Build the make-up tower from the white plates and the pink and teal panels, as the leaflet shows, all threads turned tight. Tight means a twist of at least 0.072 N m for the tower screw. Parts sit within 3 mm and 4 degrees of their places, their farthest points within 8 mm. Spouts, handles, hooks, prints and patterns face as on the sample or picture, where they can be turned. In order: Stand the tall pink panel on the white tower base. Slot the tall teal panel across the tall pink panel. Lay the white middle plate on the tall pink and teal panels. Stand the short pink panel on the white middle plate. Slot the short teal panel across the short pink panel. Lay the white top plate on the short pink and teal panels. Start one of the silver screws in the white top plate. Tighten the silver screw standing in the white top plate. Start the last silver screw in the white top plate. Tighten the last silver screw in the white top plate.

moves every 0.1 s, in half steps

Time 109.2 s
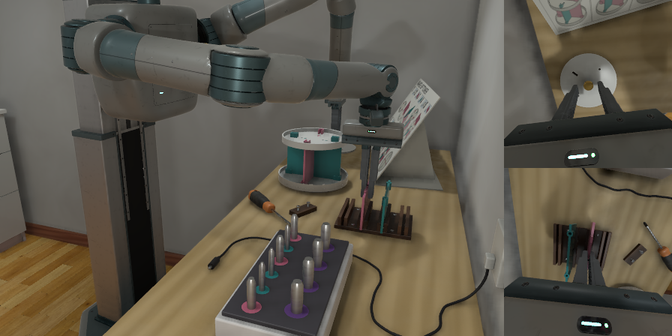C519 R567595485500600500407500537004e492519443 L579603645500600500465500406048e559466599

R497408503
R495392508
R489390517
R488394530
R485400544
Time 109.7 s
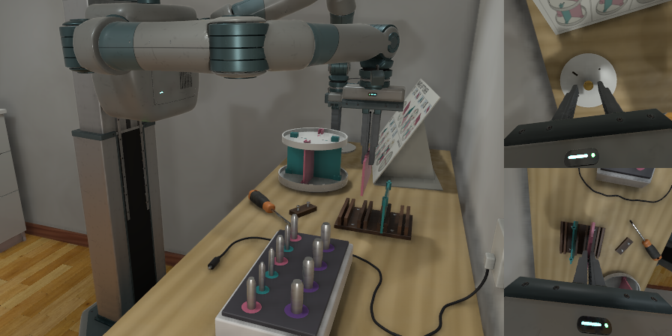C519 R566574487500600500407500537004e492506443 L579603645500600500465500406048e559466599

R477410564500502500500
R472420583
R465438601500502500500
R461456613500502500500
R460474622501504502500
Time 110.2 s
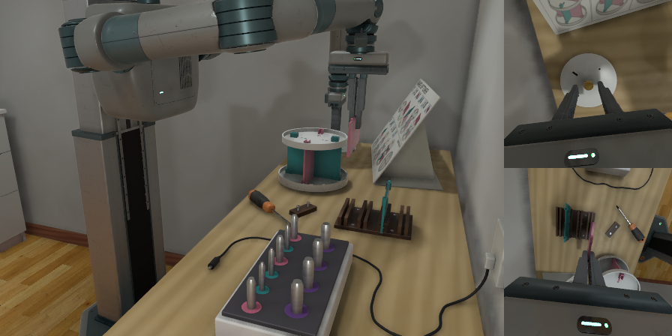C519 R560558505501600500407501538004e496497449 L579603645500600500465500406048e559466599

R459486624
R459494624
R457498625500502500500
R457498625500504500500
R457500625
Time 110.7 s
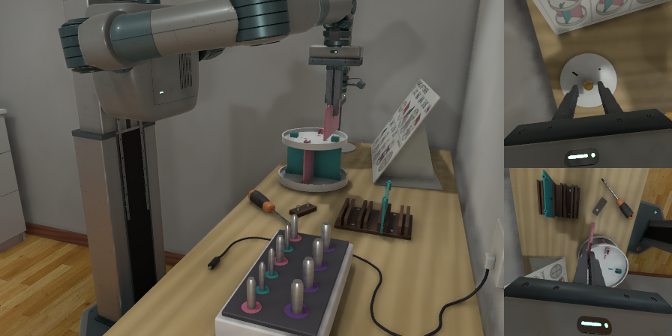C519 R551557533500600499408500540004e503495463 L579603645500600500465500406048e559466599

R460504622502504499500
R463512612
R473524581
R483532547
R492526518
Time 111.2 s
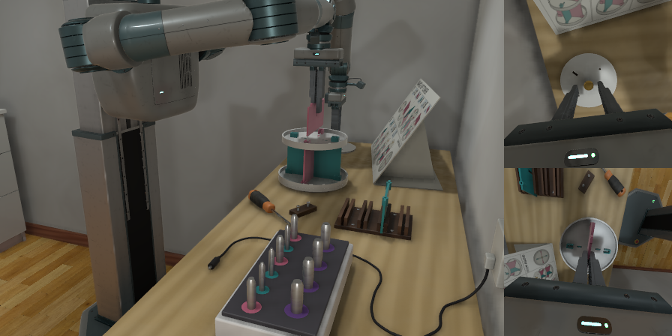C519 R545560554500600500409500542004e508496477 L579603645500600500465500406048e559466599

hold
hold
hold
hold
R497498499
R497500499
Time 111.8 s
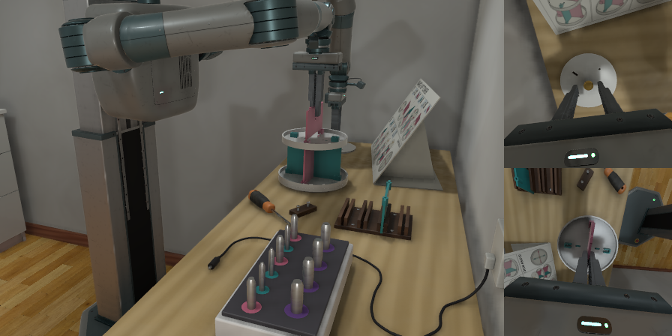C519 R544562555500600500409500542004e508497478 L579603645500600500465500406048e559466599

R497504499
R497506499
R497506499
R497506499
R497504499
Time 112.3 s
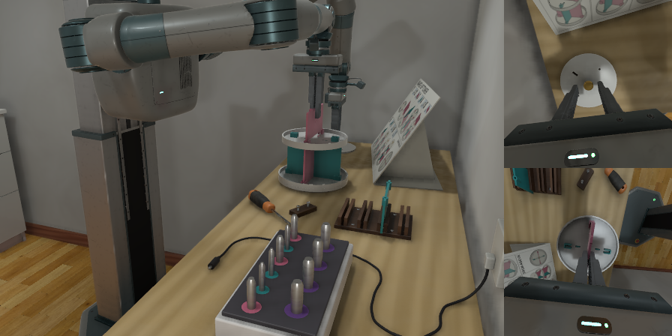C519 R545564555500600500409500542004e508498478 L579603645500600500465500406048e559466599

hold
hold
hold
R497504499
R497508499
R497512499
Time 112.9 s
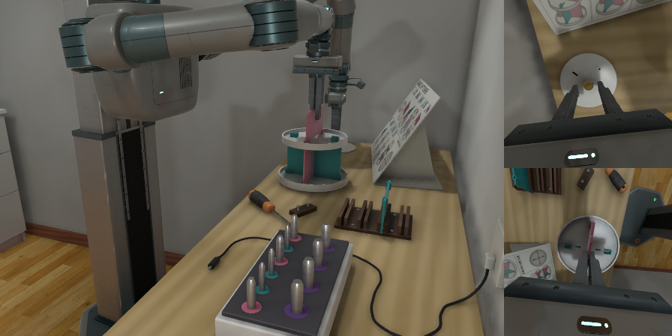C519 R545565554500600500409500542004e508498478 L579603645500600500465500406048e559466599

R496514500
R496516500
R496516500
R497512499
hold
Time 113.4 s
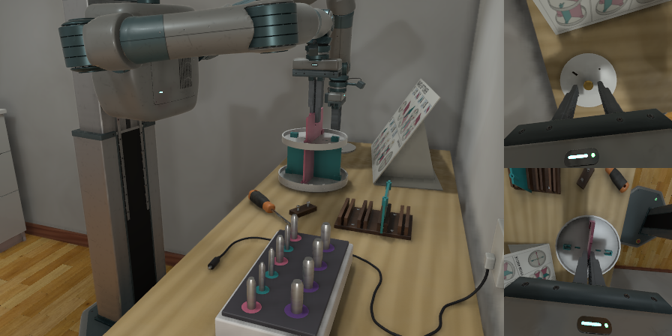C519 R545567555501600500409500542004e508500478 L579603645500600500465500406048e559466599

hold
R497504499
R497500499500500500518
R497498499
hold
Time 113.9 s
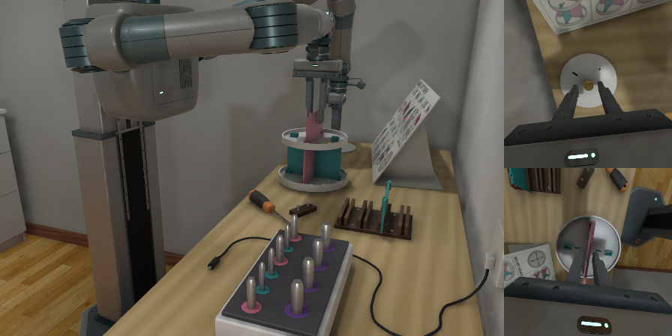C519 R545567554500600500409500542022e508500478 L579603645500600500465500406048e559466599

hold
hold
hold
hold
R498480501
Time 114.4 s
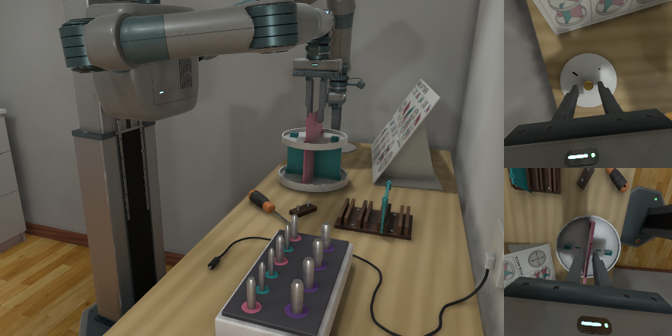C519 R545567554500600500409500542022e508500478 L579603645500600500465500406048e559466599

R496458500
R497428497
R501412487500500500506
R512422459
R526448426
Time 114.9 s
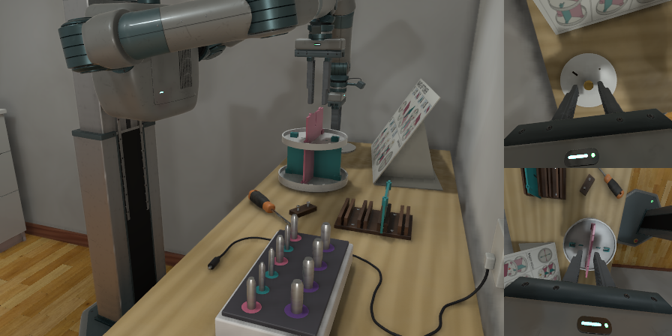C519 R546552551500600500409500541028e507492477 L579603645500600500465500406048e559466599

R534488397500498500500
R541518382
R542538379500496500500
R542542379
R543542381
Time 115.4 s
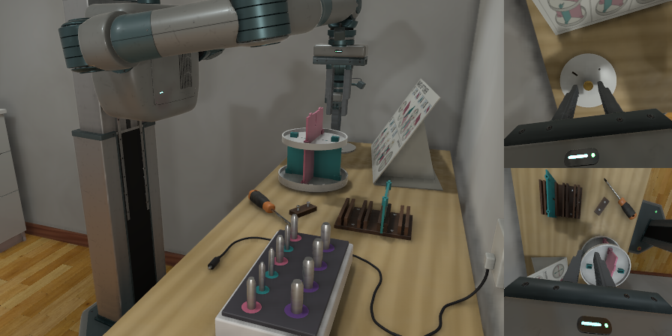C519 R556557526500600501408500540028e502495462 L579603645500600500465500406048e559466599

R542540379499498498500
R542542379
R541542377499496498500
R542542379
R542542379
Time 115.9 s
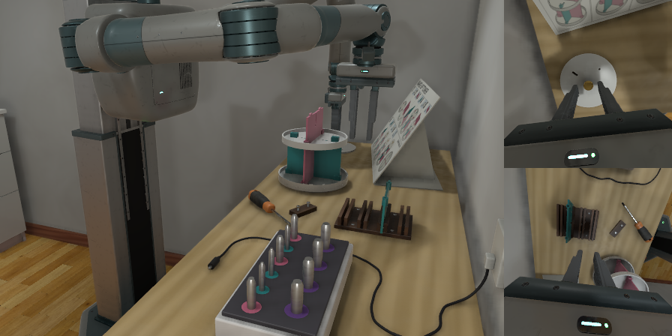C519 R566566500500600501407500538028e497502450 L579603645500600500465500406048e559466599

R543544381497498499500
R540548385
R535562399
R527574419499498498500
R516576451
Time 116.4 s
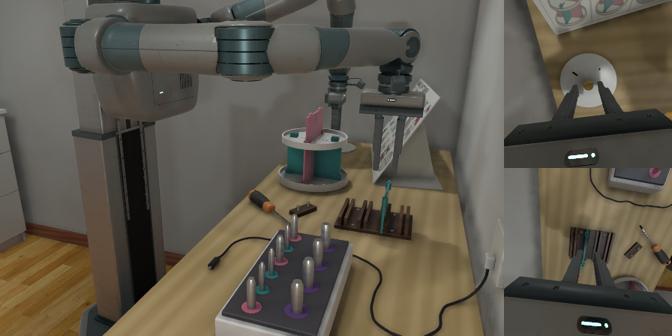C519 R575580479500600500407500537028e495509447 L579603645500600500465500406048e559466599

R507562474
R502536493
R497514499
hold
R496500500500500500500
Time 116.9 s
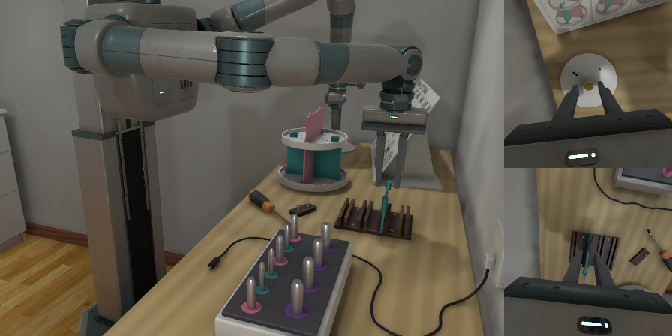C519 R575586477500600500407500536028e495514446 L579603645500600500465500406048e559466599

hold
hold
R498506501
R497516499
R497528499
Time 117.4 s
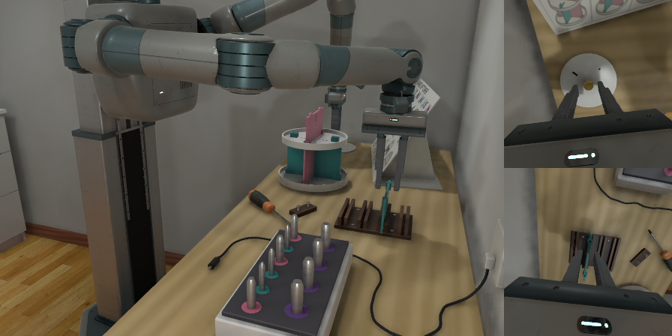C519 R575588477500600500407500536028e495515447 L579603645500600500465500406048e559466599

R497534497
R496536500
R496534500
R496526500
R497518499
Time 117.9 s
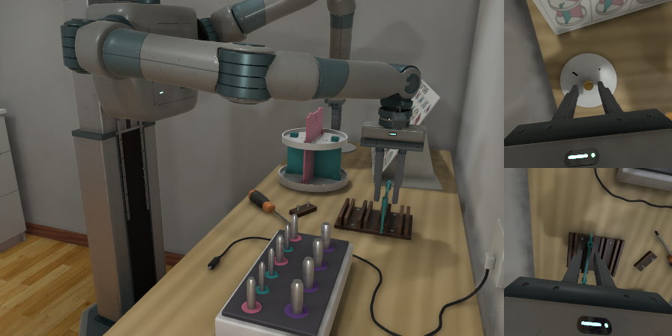C519 R575595477500600500407500536028e495519447 L579603645500600500465500406048e559466599

hold
R497504499
hold
R497500499500500500472
hold
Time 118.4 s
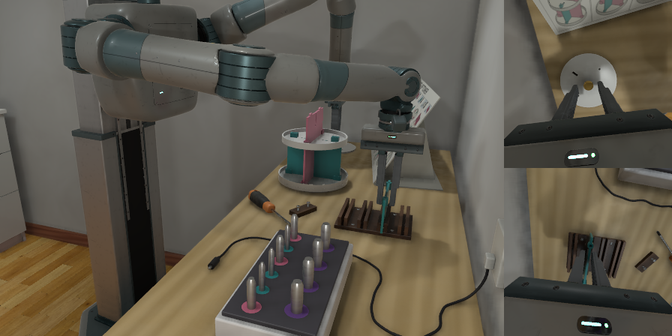C519 R575597476500600500407500536016e495520447 L579603645500600500465500406048e559466599

hold
hold
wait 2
R496480501
R496458501
R497424499
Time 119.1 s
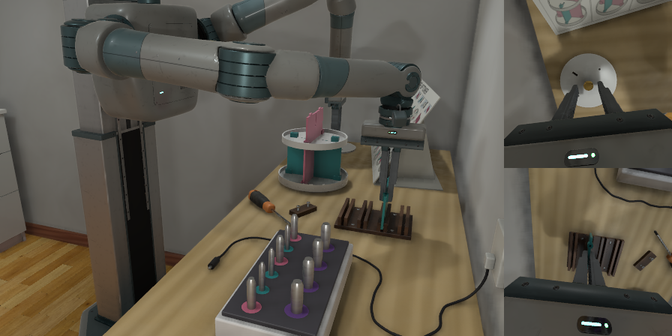C519 R575593477500600500407500536004e495519447 L579603645500600500465500406048e559466599

R497402499
R496386501
R495382504
R494382507500496500500
R492386512500492500500
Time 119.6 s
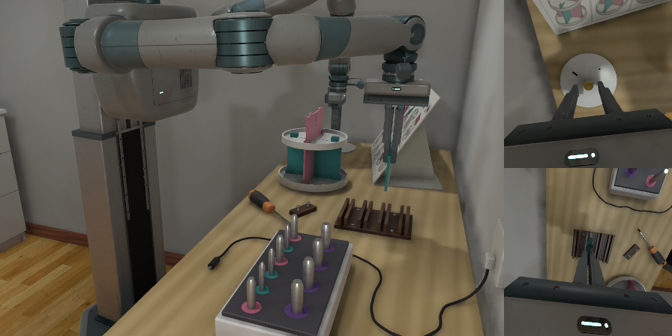C519 R575572477500600500407500536004e495506446 L579603645500600500465500406048e559466599

R490388523500486500500
R486390535500480500500
R479398553500470500500
R473408566500462500500
R469428578500456500500
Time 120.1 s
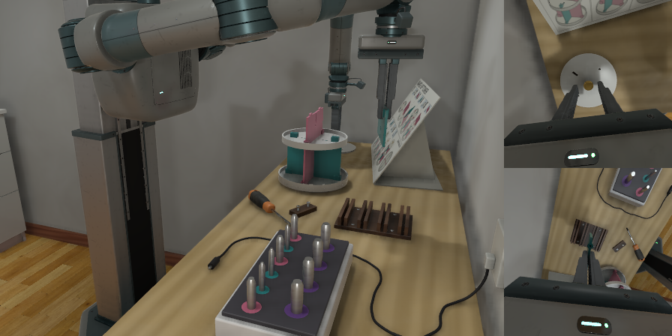C519 R572547487501600500401501516004e495493449 L579603645500600500465500406048e559466599

R468448580501454502500
R469468582501454502500
R469478582501454502500
R469484582500452500500
R470484584500452500500
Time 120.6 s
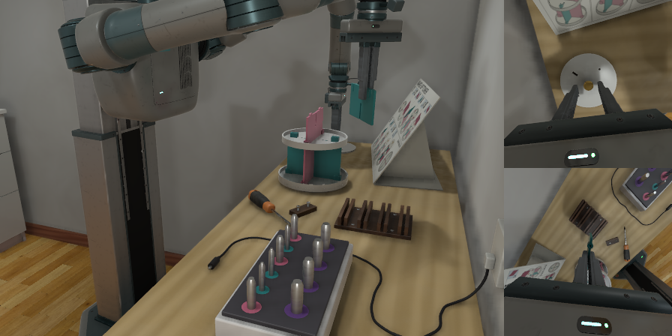C519 R565541505500600499402500480004e497489455 L579603645500600500465500406048e559466599

R467484583500452500500
R468482585502452499500
R469484582502452499500
R469482582503452501500
R469484582501454502500
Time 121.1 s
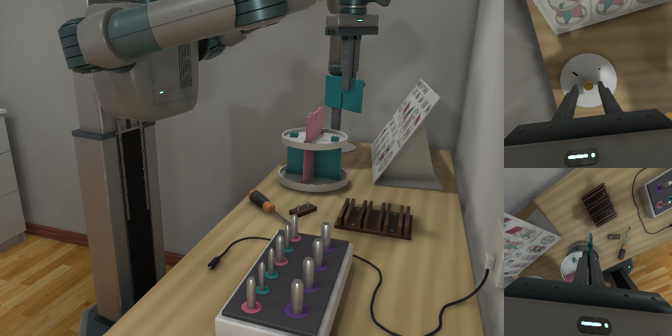C519 R559538523500600500415500447004e500487462 L579603645500600500465500406048e559466599

R469484582500454500500
R469484582500454500500e515480550
R467482583500452500500e508464550
R467482583500452500500e510464554
R469488582500452500500
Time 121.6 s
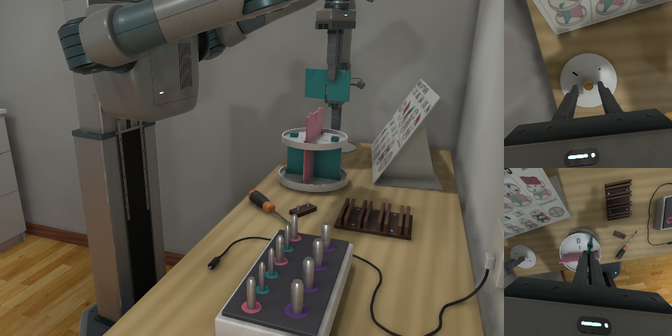C519 R553535541500600500439500421004e503481472 L579603645500600500465500406048e559466599

R471510577502456499500
R474534567502462499500
R481552546502474499500
R488552524500486500500
R494536507
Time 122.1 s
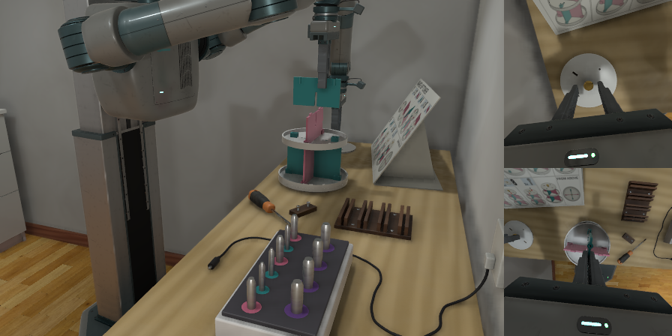C519 R549543553500600500458500409004e506485479 L579603645500600500465500406048e559466599

hold
hold
hold
R497500499
R498504501
R498514501
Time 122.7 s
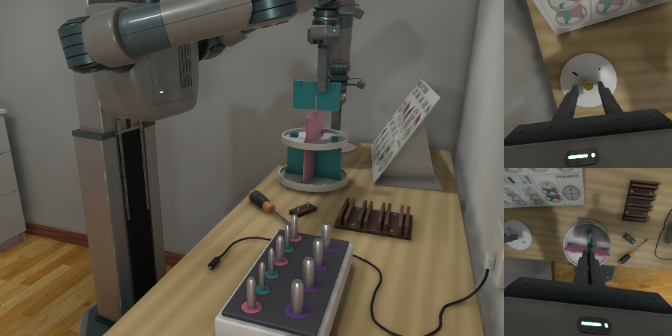C519 R549545553500600500458500409004e506487479 L579603645500600500465500406048e559466599

R497524499
R497532499
R497538499
R497542499
R497544499
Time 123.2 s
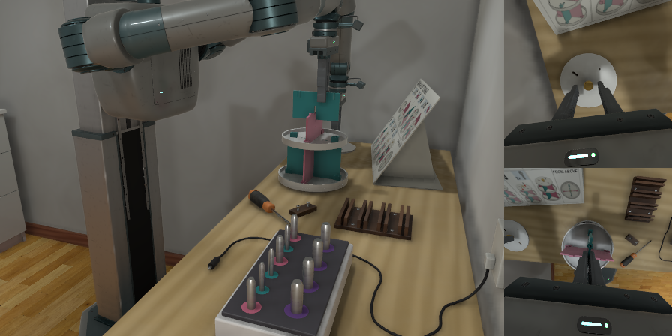C519 R549553553500600500458500409004e507491479 L579603645500600500465500406048e559466599

R497540499
R496536500
R496538500
R497542499
R497540499
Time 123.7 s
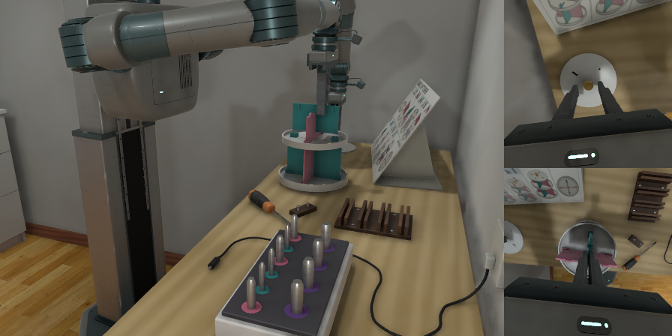C519 R549562553500600500458500409004e508496478 L579603645500600500465500406048e559466599

R497532499
R497526499
R497520499
R497516499
R497512499
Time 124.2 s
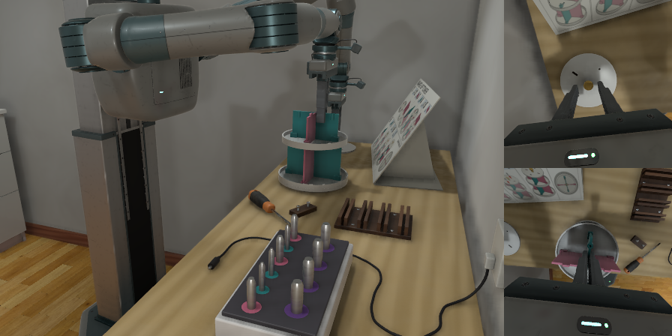C519 R549566553500600500458500409004e508500478 L579603645500600500465500406048e559466599

hold
hold
R497504499
R497498499500500500518
hold
hold
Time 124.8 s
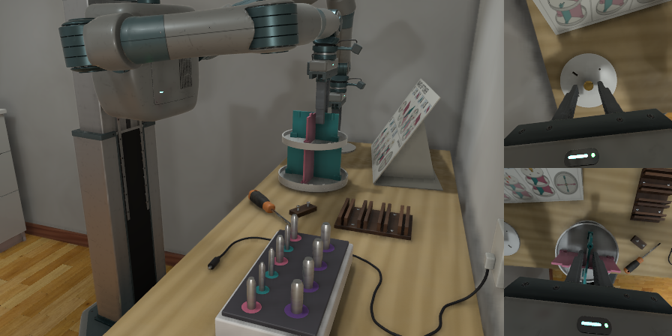C519 R549567553500600500458500409022e508500478 L579603645500600500465500406048e559466599

hold
hold
hold
hold
R497482499 L497504499
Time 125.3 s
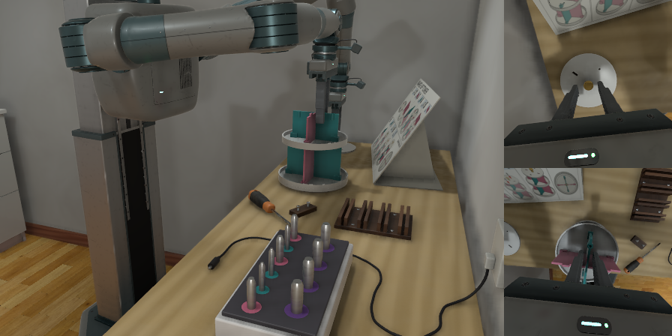C519 R549566553500600500458500409022e508500478 L579603645500600500465500406048e559466599

R496464500 L497510499
R495436498 L497520499
R493422488 L498524501
R486428456 L498526501
R477448423 L497522499
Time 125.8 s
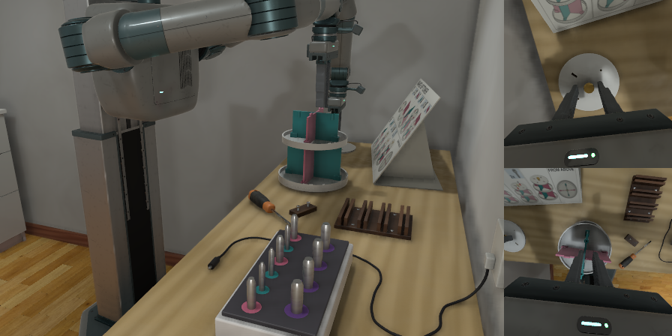C519 R548553549500600500458500409022e507493476 L579608645500600500465500406048e560469601

R469470394 L497516497
R466482382 L497510497e508524486
R466488380 L497506499e507526480
R466490382 L498502501500500500460e506524476
R466490382 L498500501500500500460e504518483
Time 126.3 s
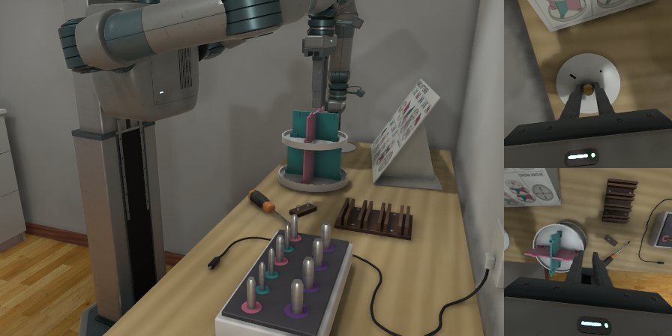C519 R542550524500600500458501409022e498491454 L579610645500600500465500406024e562473599

R464490381 L498498501500500500470e502512489
R463490379 Le502510495
R464490381
R466490382
R469492390e435502430
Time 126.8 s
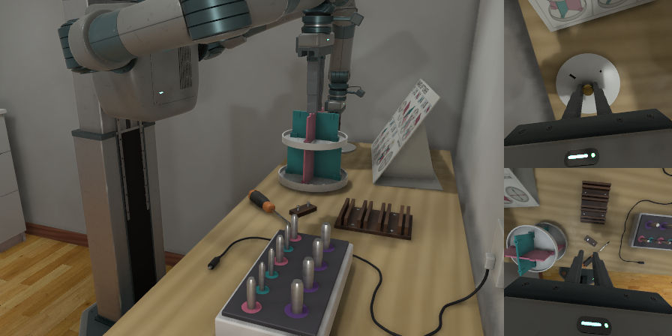C519 R535548498500600501458501409022e484492434 L579610645500600500465500406024e562474598

R473494412
R480494437
R487496466
hold
R497498497
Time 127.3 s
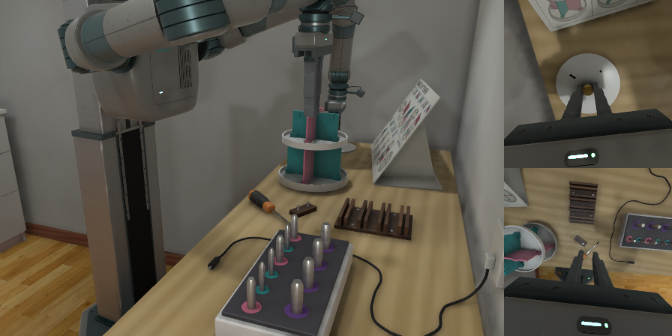C519 R532548487500600500458500409022e475492425 L579610645500600500465500406024e562474598

hold
hold
L496480500
L496460500
L497422499
L497392499
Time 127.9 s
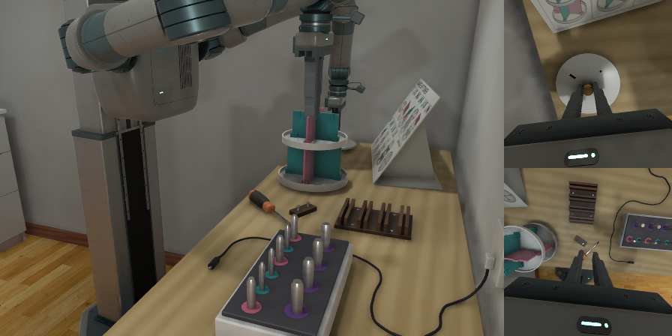C519 R533548488500600500458500409022e475492426 L579605645500600500465500406024e560470596

L497372499
L496364500
L496364501e450430459
L498364501e450432463
L498364501
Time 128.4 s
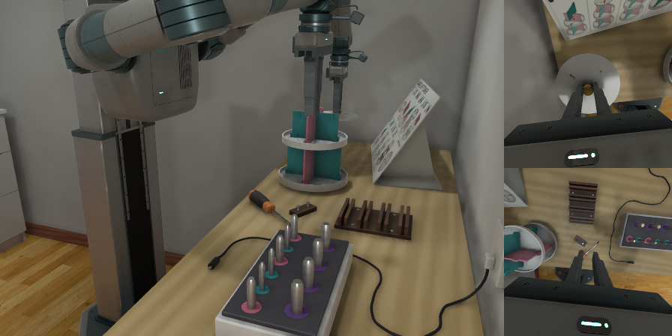C519 R532548487500600500458500409022e475492426 L579580645500600500465500406024e550453588

L497364499
L497366499
L497372499e452454475
L498394501
L496424501
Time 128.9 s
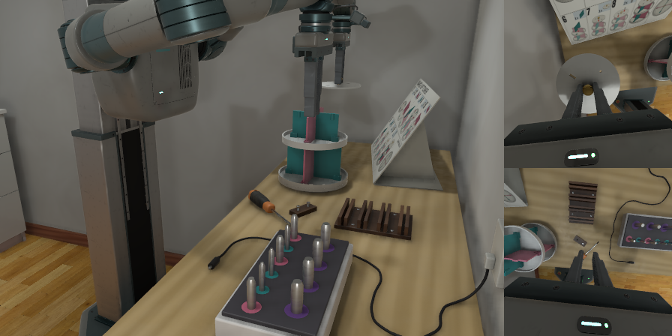C519 R532548487500600500458500409022e475492426 L579549645500600500465500406024e539441581

L496458501
hold
hold
L497496499
hold
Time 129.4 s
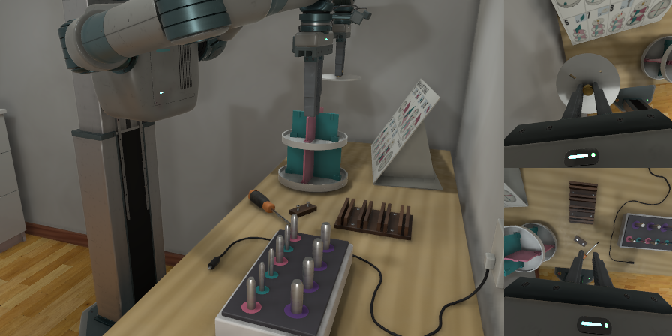C519 R532548487500600500458500409022e475492426 L579544645500600500465500406024e537440581

hold
hold
hold
L495496498
hold
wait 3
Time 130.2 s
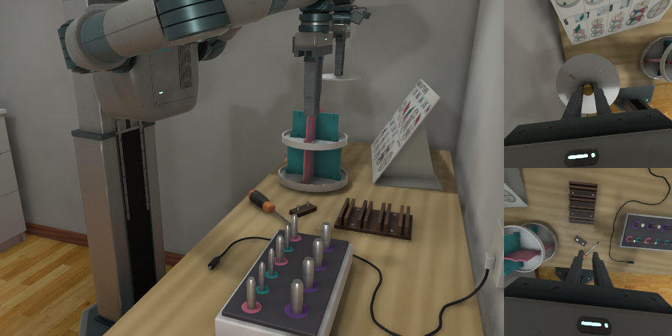C519 R532548487500600500458500409022e475492426 L578544645500600500465500406024e537440580

B497495495
B492486487
B486474476
B481464467
B475455458
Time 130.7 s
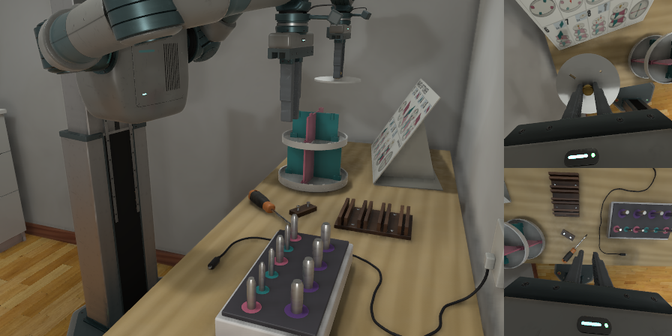C519 R515548472500600500451500413022e457492416 L573544625500600500458500409024e528439567

B471448452
B468444447
B466443445
B466443445
B467445447
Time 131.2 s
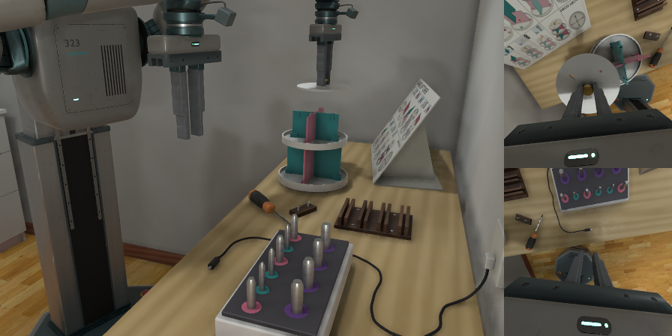C519 R471548441500600500437500422022e400492396 L554544582500600500443500418024e498440531

B470449451
B474455457
B480463465
B486473474
L506502504498500501500 B492485485
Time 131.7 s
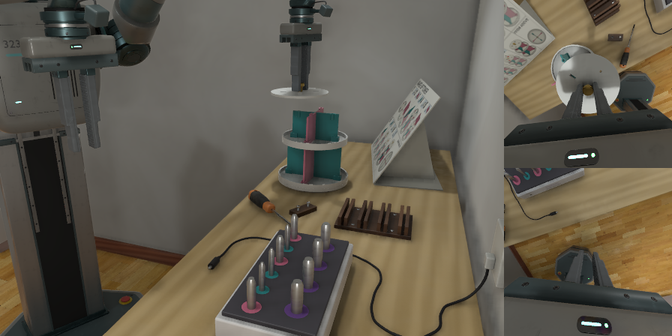C519 R428547421501600500426501433022e354492387 L532543548501600501432501427024e470440507

hold
hold
hold
hold
hold
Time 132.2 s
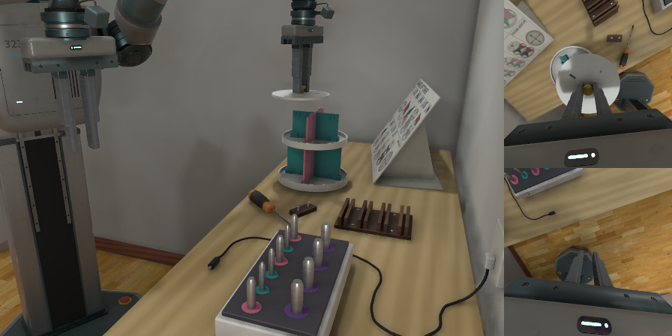C519 R429548422500600500426500433022e352492387 L533544548500600500431500427024e469439506

hold
hold
hold
hold
hold
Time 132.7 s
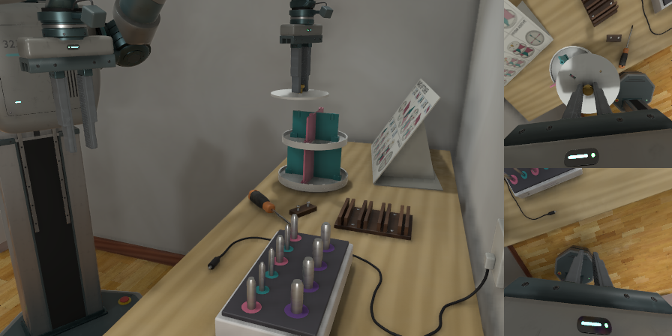C519 R429548422500600500426500433022e352492387 L532544548500600500431500427024e469439506

hold
hold
L499498503500494500500
L503498503500488500500
L508500505500476500500
L511502507500468500500
